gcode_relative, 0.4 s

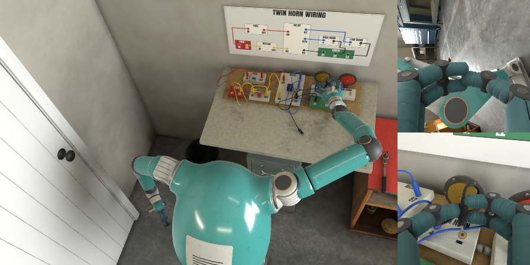R 742 -318 944, 92 32 -22, 35 -93 8, 5, tips 0 -13 129, 12 9 130, -12 10 130. L 23 370 455, -68 -63 -38, 24 29 -92, 0, tips 0 6 129, 12 -3 130, -12 -3 130. Base. Camera -509 -291 2340, 50 29 -82, 29 -94 -16

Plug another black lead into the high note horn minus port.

T1 G91 G1 X3.4 Y0.5 Z-15.1 A0.4 B0.3 C0.5 S0.0
